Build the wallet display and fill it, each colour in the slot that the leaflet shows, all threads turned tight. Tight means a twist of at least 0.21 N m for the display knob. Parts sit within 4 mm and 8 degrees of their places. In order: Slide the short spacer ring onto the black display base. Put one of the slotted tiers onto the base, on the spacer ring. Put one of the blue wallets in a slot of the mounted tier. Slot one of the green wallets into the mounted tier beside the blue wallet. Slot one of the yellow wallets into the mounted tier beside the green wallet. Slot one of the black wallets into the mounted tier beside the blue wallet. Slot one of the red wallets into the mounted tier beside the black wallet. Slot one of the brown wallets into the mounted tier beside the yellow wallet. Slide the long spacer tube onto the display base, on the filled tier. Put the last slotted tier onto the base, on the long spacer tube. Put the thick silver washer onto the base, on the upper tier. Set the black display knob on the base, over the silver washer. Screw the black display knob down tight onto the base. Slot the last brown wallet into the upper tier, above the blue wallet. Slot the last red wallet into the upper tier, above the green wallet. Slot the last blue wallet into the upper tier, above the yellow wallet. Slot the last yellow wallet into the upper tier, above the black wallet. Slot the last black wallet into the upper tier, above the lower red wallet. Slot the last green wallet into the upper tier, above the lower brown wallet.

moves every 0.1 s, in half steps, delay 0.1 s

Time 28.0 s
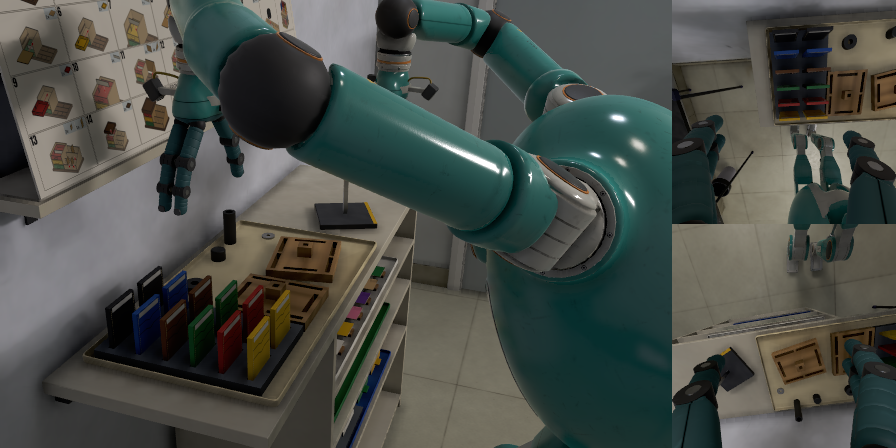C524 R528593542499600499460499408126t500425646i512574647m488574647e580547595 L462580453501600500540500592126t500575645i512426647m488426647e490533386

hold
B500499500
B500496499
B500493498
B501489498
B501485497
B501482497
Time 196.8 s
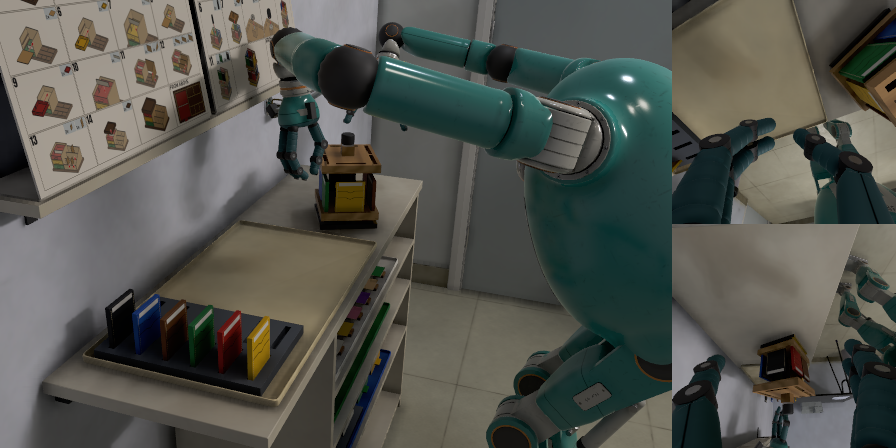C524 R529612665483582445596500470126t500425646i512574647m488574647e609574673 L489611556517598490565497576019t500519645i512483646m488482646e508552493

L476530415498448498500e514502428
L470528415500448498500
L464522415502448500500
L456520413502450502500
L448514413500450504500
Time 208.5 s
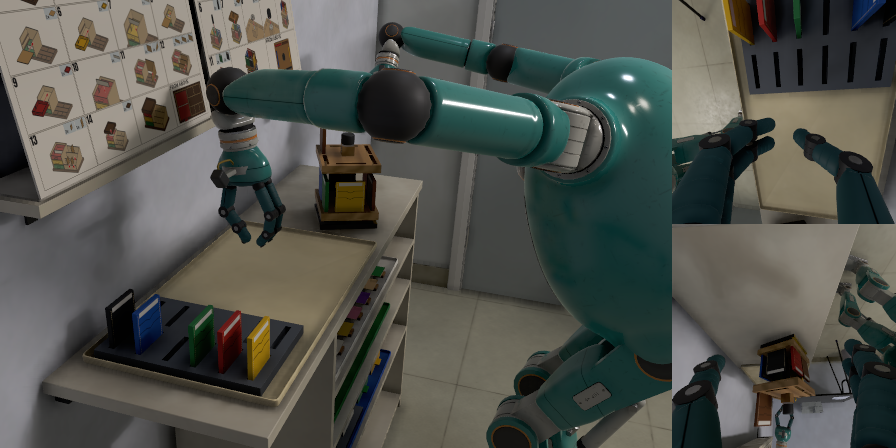C524 R529612665483582445596500470126t500425646i512574647m488574647e609574673 L471618493515599494410517540019t500519645i512482647m488482647e523552454

L484528382504490508500
L488526384502490510500
L492522396500490510500
L496520418498490508500
L499516450
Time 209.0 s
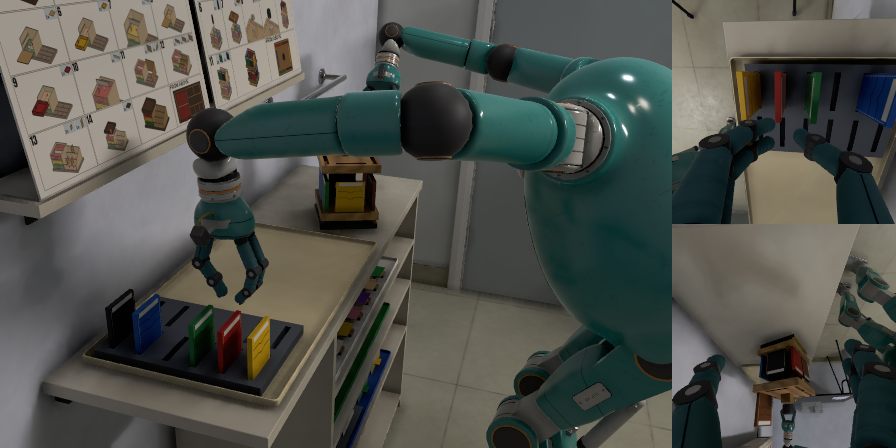C524 R529612665483582445596500470126t500425646i512574647m488574647e609574673 L468625461508600499406508532020t500519645i512482647m488482647e533553442

L498508478500498502500
hold
hold
hold
hold
hold
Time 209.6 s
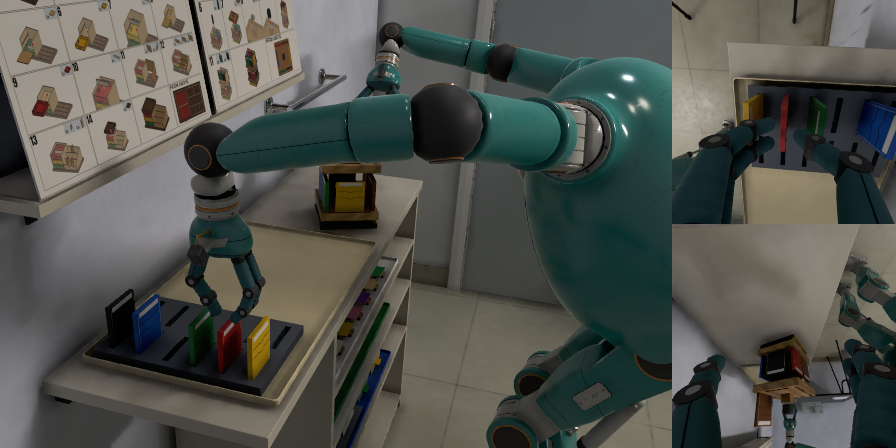C524 R529612665483582445596500470126t500425646i512574647m488574647e609574673 L467628455506600498405506529020t500519645i512482647m488482647e535553440

hold
L502520502
L504540502t500496500i500504500m500504500
L502534502498500500500t500495500i500505500m500505500
L500516500t500495500i500505500m500505500
Lt500495500i500505500m500505500
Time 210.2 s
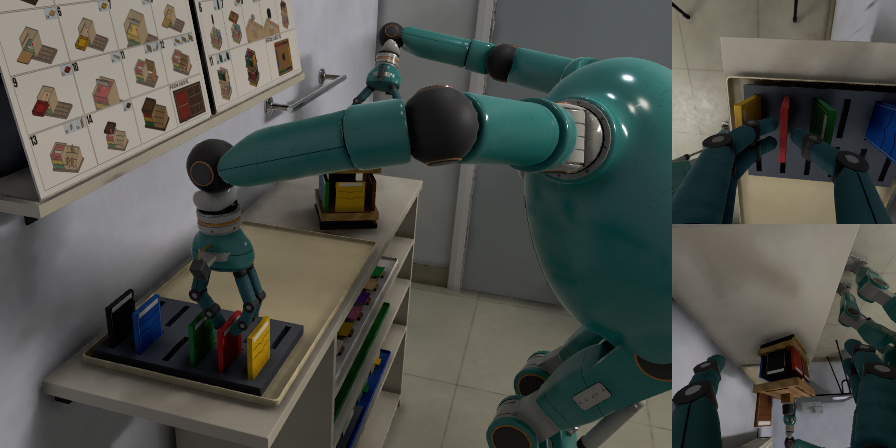C524 R529612665483582445596500470126t500425646i512574647m488574647e609574673 L468633455506600498405506529012t500515645i512486647m488486647e534554441

Lt500495500i500505500m500505500
Lt500495500i500505500m500505500
Lt500499500i500501500m500501500
L500494500t500494497i500505498m500505498
L500486500t500489494i500509496m500509496
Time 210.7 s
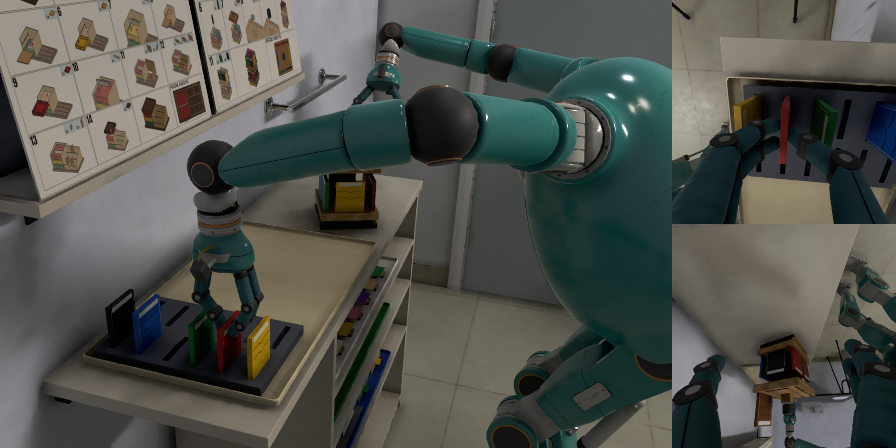C524 R529612665483582445596500470126t500425646i512574647m488574647e609574673 L468634455506600497405506529006t500512646i512489647m488489647e534554441

L500474504500500498500t500485492i500512494m500512494
L502464516t500486493
L503460550502500494500
L506462584502500490500
L510466610500502488500e465494537
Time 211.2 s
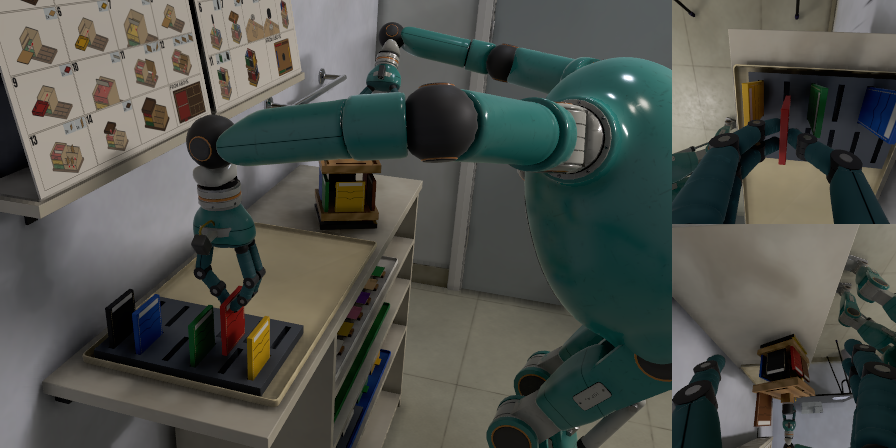C524 R529611665483582445596500470126t500425646i512574647m488574647e609574673 L468625462509600498405509529003t500510645i512490646m488490646e533553441

L513466622498500488500
L515462626496500490500
L521466624494498490500
L525464623494496492500
L527462623494494496500
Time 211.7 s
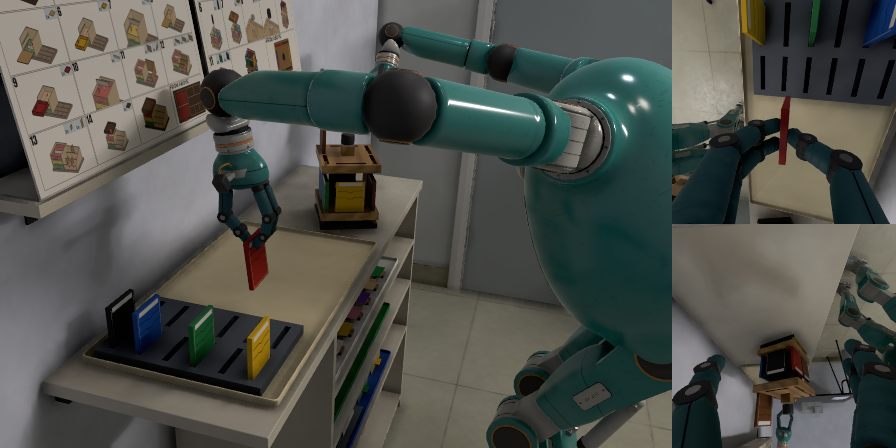C524 R529612665483582445596500470126t500425646i512574647m488574647e609574673 L473616495519598495406519528003t500510645i512490646m488490646e523552454

L529462621494492498500
L531462621494490498500e469484571
L529462621496486498500e472482575
L527460621498482500500e476480580
L525460623502482502500e480482582
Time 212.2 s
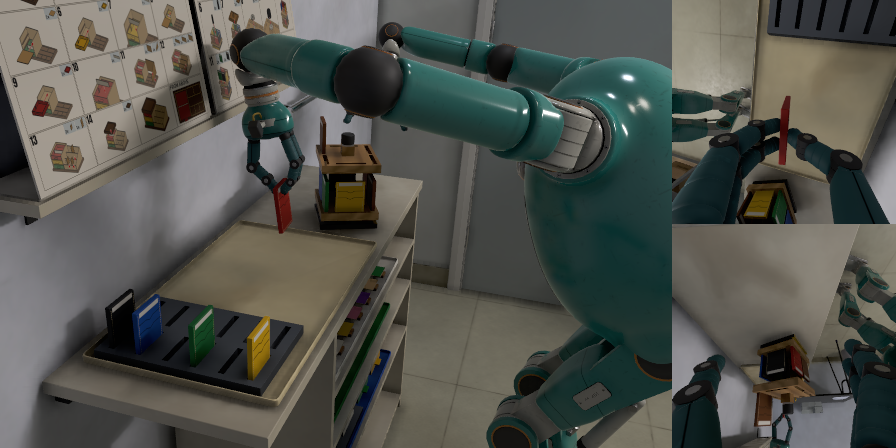C524 R529612665483582445596500470126t500425646i512574647m488574647e609574673 L480605529521597492404522517003t500510645i512490646m488490646e514548472

L523462623502482504500e486482584
L525466623502482504500e490484588
L527466623502484506500e496482592
L531470623504484508500e502480592
L535476623504484510500
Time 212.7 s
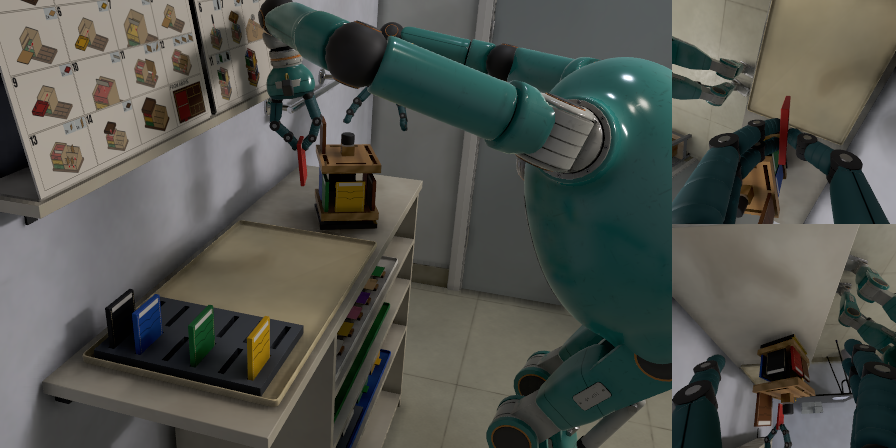C524 R529612665483582445596500470126t500425646i512574647m488574647e609574673 L487595562517598496402517502003t500510645i512490646m488490646e510543496

L539484621504484510500
L542492615504486510500
L536502593504490510500
L529512567504492508500
L515510534
